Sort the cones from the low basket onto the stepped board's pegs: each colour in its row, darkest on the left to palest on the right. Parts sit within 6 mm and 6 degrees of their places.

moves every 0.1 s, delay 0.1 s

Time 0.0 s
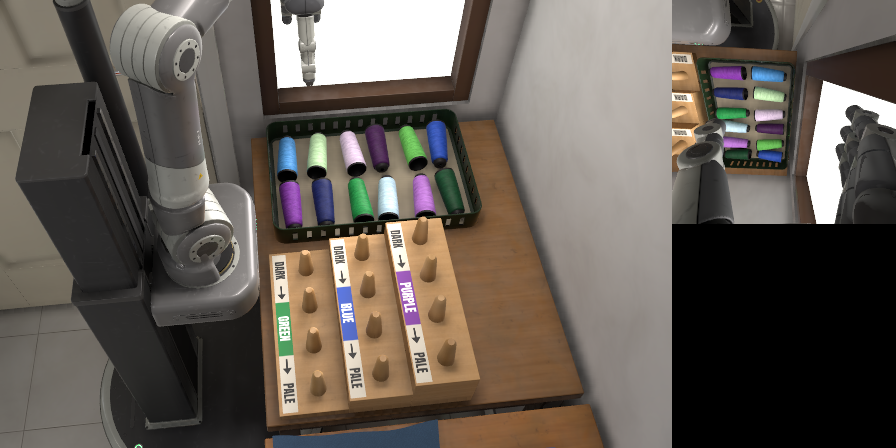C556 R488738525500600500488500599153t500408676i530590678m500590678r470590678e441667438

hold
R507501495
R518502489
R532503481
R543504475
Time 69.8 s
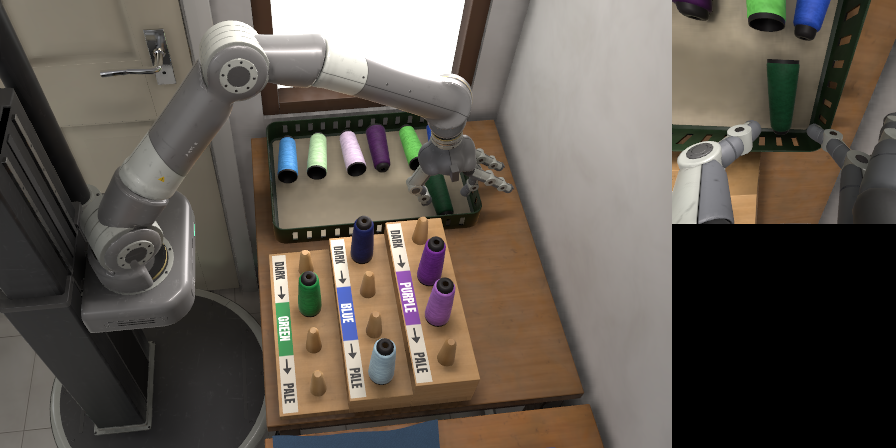C556 R563797476512599501597488519063t500456676i530625657m500542679r470625657e463692460

R503520500500499507500t500505500
R502517500500500504500t500506500m500494500
R501514500t500506500m500494500
R501512500t500506500m500494500
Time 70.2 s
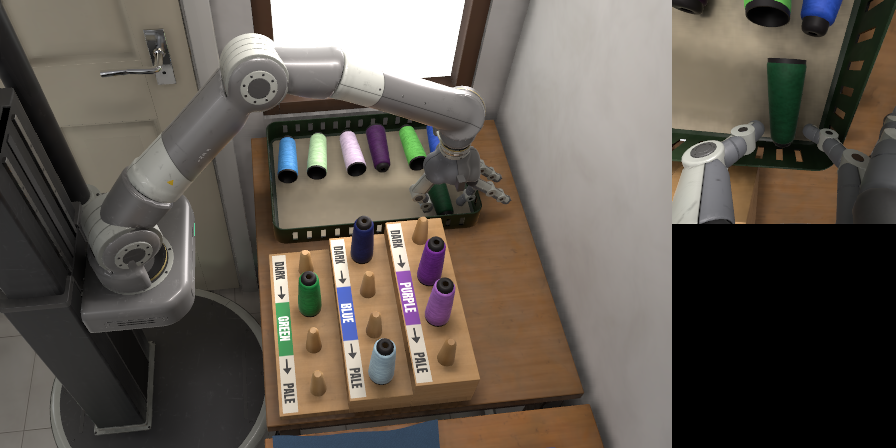C556 R564805476503600502598496520051t500462676i530625657m500536679r470625657e470699461

R499507500t500506500m500494500
Rt500506500m500494500
Rt500506500m500494500
Rt500506500m500494500
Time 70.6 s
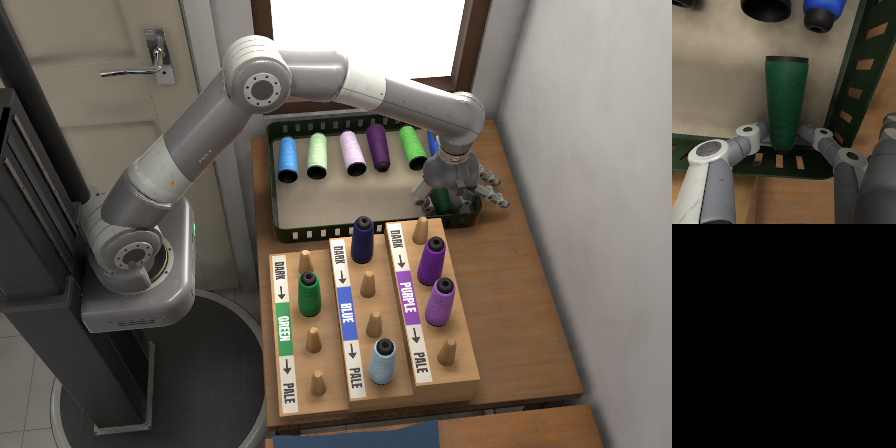C556 R564807476503600502598496520036t500469676i530625657m500528679r470625657e471700461

Rt500502499m500496499
Rt500504498i500498502m500492497r500497503
R500498500t500507497i500493506m500488495r500493506
R500487501501500501500t500506498m500491497
R499472502502500501500t500505499i500492507m500493498r500492506e493492498
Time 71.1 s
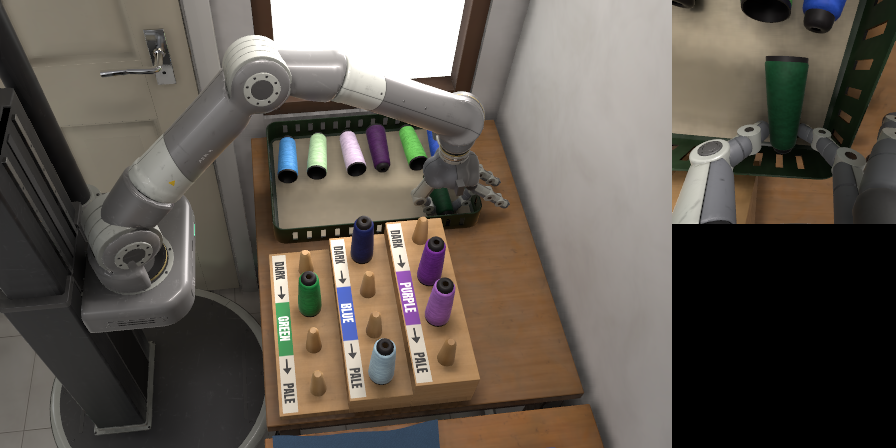C556 R563807476503600502598497520034t500470676i530621660m500527678r470621660e471699460

R498458504503499501500t500504499i500492506m500495499r500492506
R495448507504499501500t500503499r500492506
R492443504503499501500i500497502m500496499r500493504
R488442500503497502500i500499501r500497502
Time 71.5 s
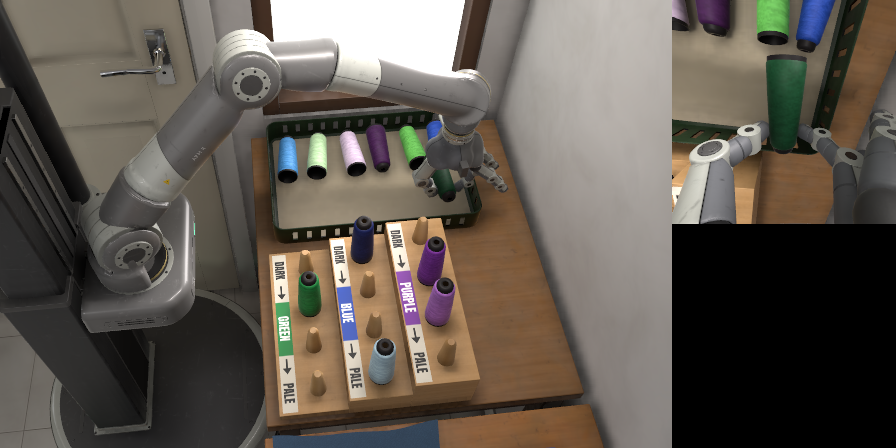C556 R562787478502600507598496521035t500469676i530613667m500527678r470612667e465692457

R481446493502495502500t500503499
R475449484501493501500i500501499m500496499r500503498
R471451481500492501500i500504497
R469453479499491501500i500505496r500503498
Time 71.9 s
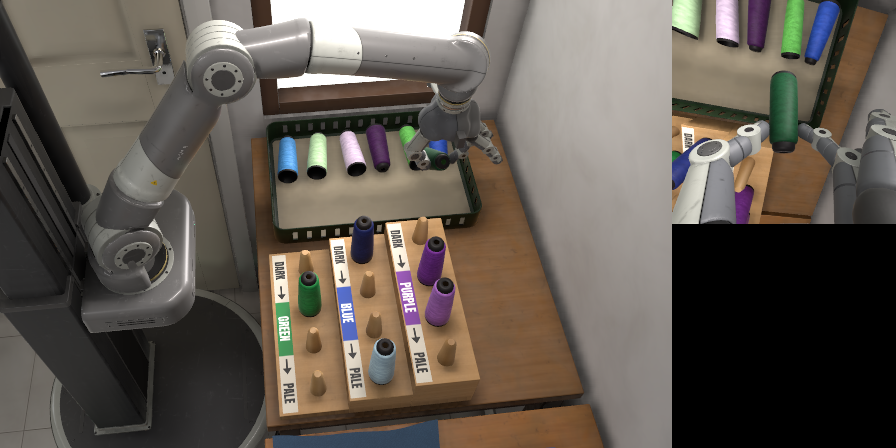C556 R553763474501600510596497529035t500469676i530613667m500527678r470611668e454682450

R469455478499491502500t500502500i500502498r500503498
R467456476500491502500i500502498
R463462473500490501500
R458468471499490501500m500497499r500501499
